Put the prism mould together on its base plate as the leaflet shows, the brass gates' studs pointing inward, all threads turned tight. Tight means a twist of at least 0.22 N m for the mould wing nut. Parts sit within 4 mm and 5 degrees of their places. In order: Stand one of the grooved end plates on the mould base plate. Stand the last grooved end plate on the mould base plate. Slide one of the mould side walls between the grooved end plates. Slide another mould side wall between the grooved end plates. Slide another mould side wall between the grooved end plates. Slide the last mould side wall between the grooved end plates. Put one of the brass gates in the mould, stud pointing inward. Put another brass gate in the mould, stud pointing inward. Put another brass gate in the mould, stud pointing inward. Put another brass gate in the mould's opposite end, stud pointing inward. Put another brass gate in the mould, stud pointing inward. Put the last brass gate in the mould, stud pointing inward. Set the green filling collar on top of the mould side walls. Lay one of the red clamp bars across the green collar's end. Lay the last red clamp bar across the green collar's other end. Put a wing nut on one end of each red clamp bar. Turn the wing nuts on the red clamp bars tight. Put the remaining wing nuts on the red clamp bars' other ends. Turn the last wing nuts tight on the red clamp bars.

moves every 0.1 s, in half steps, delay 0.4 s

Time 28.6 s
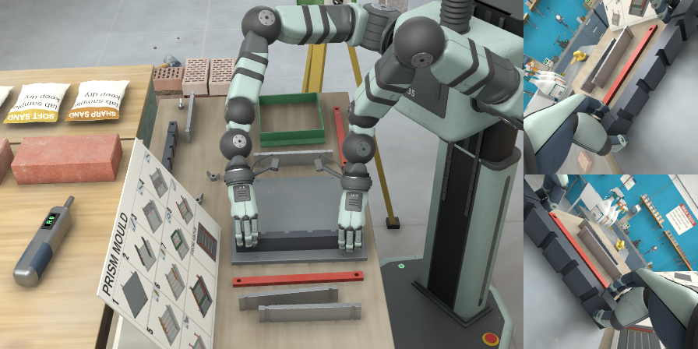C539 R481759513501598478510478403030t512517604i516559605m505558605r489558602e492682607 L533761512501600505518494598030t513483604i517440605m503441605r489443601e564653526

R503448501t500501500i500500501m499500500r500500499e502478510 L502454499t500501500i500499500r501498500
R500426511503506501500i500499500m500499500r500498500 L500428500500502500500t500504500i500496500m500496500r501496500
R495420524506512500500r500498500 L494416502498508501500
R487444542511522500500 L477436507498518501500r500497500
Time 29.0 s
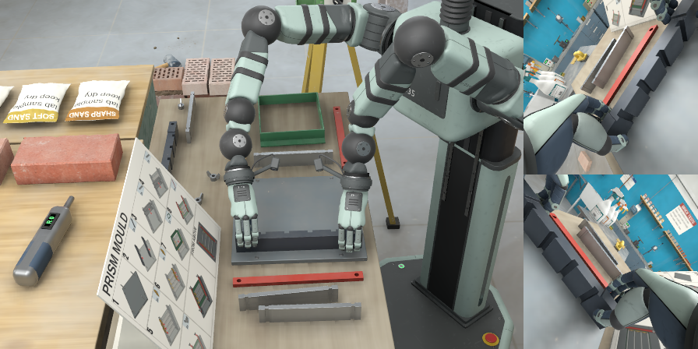C539 R480758513501598479510478403030t513518604i518560605m503560605r489561602e492682607 L533761512502600505517494598031t513483604i517439605m503439605r489438602e564653526

R479478558515532500500 L460466508498530501500
R472498563515536500500 L447488509498536501500
R472500563516536498500 L447496509496536502500
R473498565516536498500 L450498510497536503500
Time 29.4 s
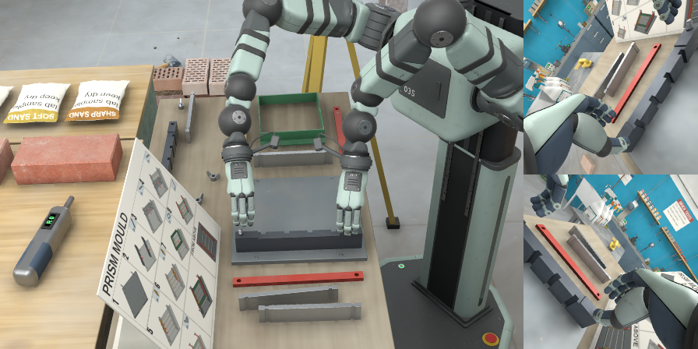C539 R480745516500598480505480402029t513518604i518560605m503560605r489560602e493673611 L532748512501600505520495598038t513486604i517435605m503435605r490435602e572643526

R474496564516536498500e506484526 L452498509497536503500
R476498564516536496500 L454498508499536503500
R476500564515536494500 L452498509499536503500
R474504563515536494500 L452498509497534503500
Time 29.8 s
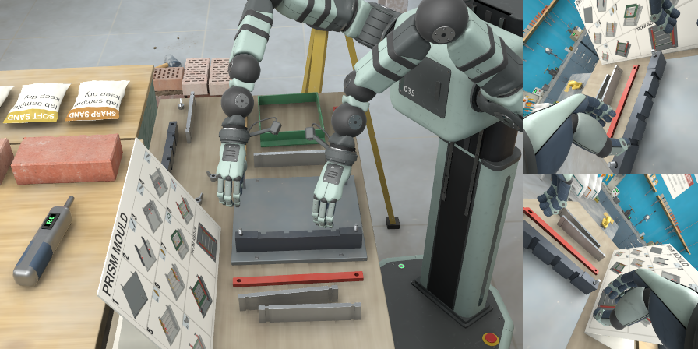C539 R473743531498600493477493403029t513519604i518560605m503560605r489560602e494666619 L521744514502600502546497589040t513487604i517434605m503434605r490434602e573642527

R475512560515534494500 L455500507497532503500
R482526542509522496500 L466500507499526503500
R492536523506512498500 L477500503499518503500
R499526509 L489500500500510500500
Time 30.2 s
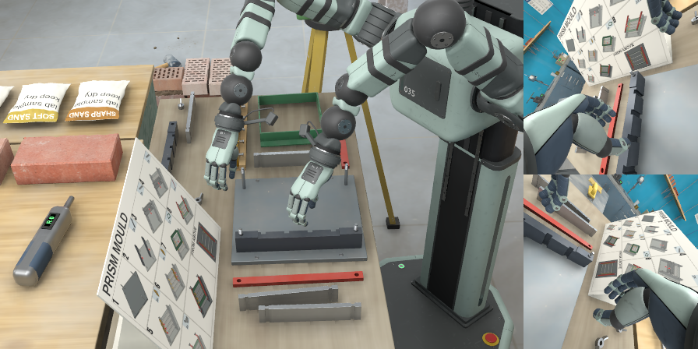C539 R468743545501600504453504412029t513519604i518560605m503560605r489560602e496662625 L510744516501600501567498574040t513487604i517434605m503434605r490434602e572644526

R503508501500502500500
hold
hold
hold
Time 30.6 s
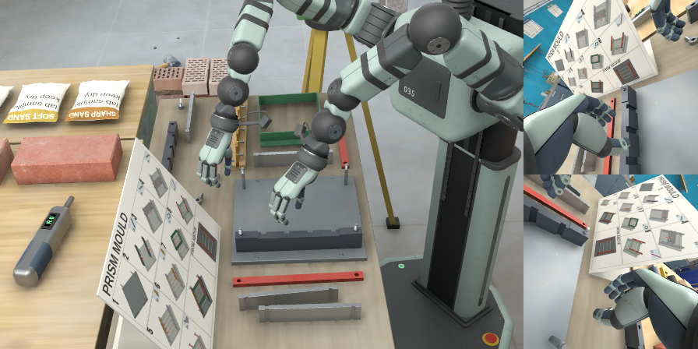C539 R464748553505599509441510420029t513519604i518560605m503560605r489560602e496663626 L503744518501600500578500562040t513487604i517434605m503434605r490434602e570646525

hold
hold
R502498499
R502498499
hold
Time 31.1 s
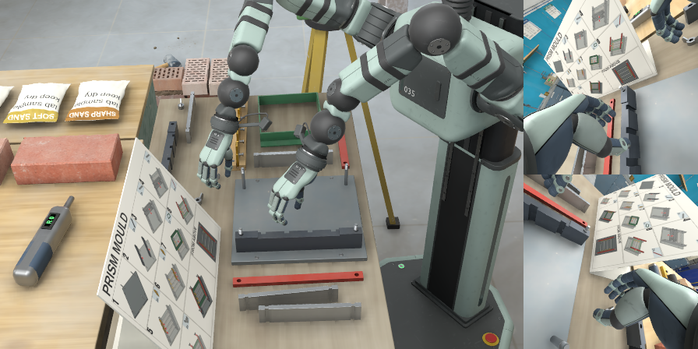C539 R464749553505599509440510421029t513519604i518560605m503560605r489560602e495663626 L503744518501600500579499561040t513487604i517434605m503434605r490434602e570646524

hold
B501501498
B503504490
B507509479
B511513468
B515518457
R501500497 B518521448
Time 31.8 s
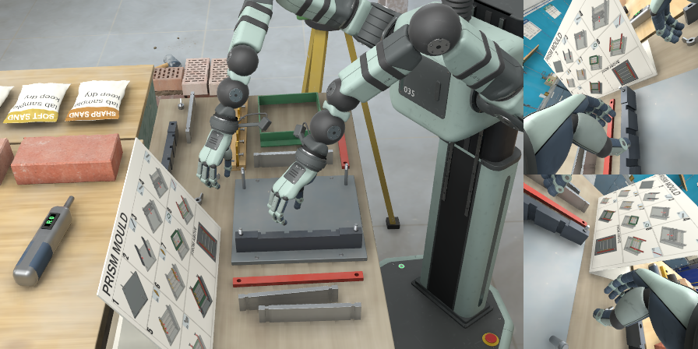C539 R464749553505599509440510421029t513519604i518560605m503560605r489560602e495663626 L502744518501600500580499561040t513487604i517434605m503434605r490434602e570646524

B521524440
B524527433
L503498501 B526529427
B528530423
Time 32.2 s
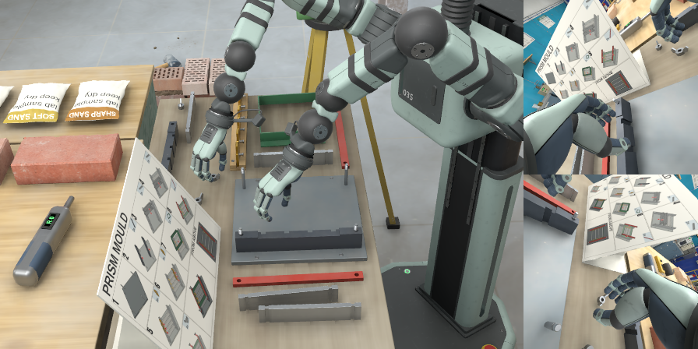C539 R460749559506599509433510426029t513519604i518560605m503560605r489560602e498663628 L496744520501600500584499553040t513487604i517434605m503434605r490434602e563646521

B529531421
B529532420
B528532420
B528531422
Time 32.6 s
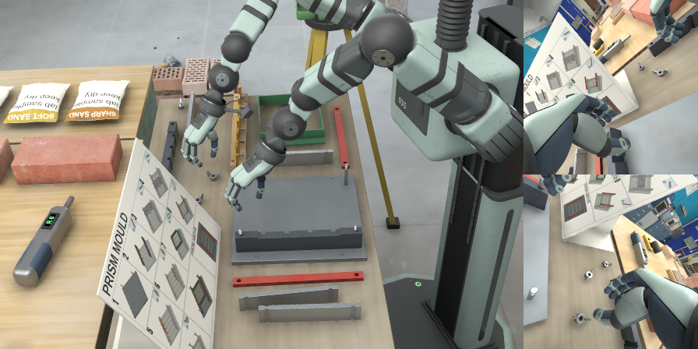C539 R453749576508599507418510443029t513519604i518560605m503560605r489560602e504663634 L479744530501600500594499533040t513487604i517434605m503434605r490434602e548646516

B526529427
B525527432
B522524439
B518521447
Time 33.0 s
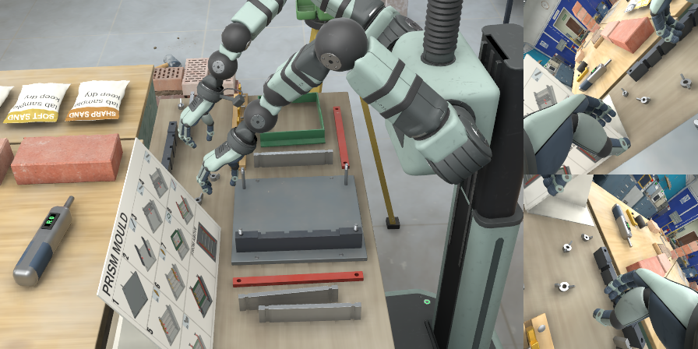C539 R450749594509599505407510464029t513519604i518560605m503560605r489560602e514663639 L465744543501600500599499510040t513487604i517434605m503434605r490434602e528646514

B514517457
B511514467
B508509478
B504505489
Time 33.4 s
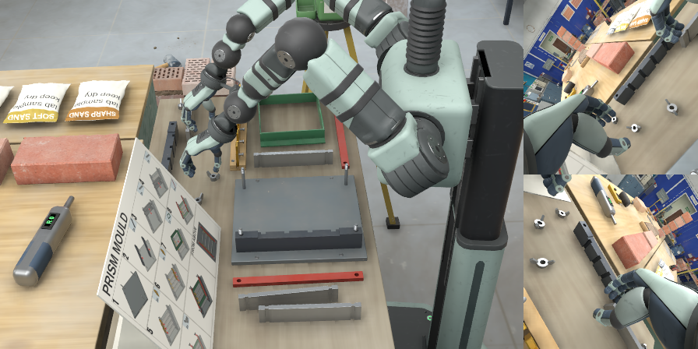C539 R451749609510599503402510482029t513519604i518560605m503560605r489560602e522663642 L455744557501600499600499491040t513487604i517434605m503434605r490434602e511646516

hold
hold
hold
hold
